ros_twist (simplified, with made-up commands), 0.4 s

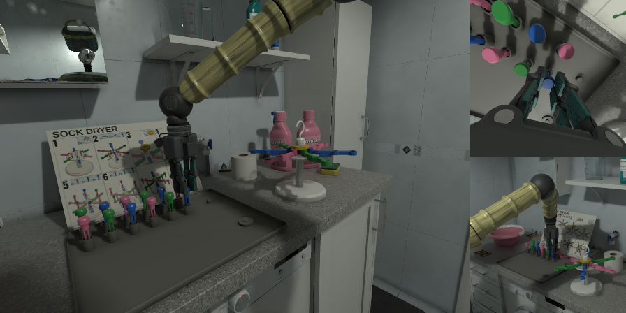R 883 -95 91, 1 -1 -100, 11 -99 1, 20. Base. Camera 326 224 307, 71 -66 -22, -69 -72 -5

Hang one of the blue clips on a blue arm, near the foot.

twist: {linear: {x: -0.016, y: -0.024, z: 0.131}, angular: {x: 0.00, y: 0.00, z: -0.02}}
gripper: {position: 0.000}
cmd_vel: {linear: {x: 0.000, y: 0.000}, angular: {z: 0.000}}
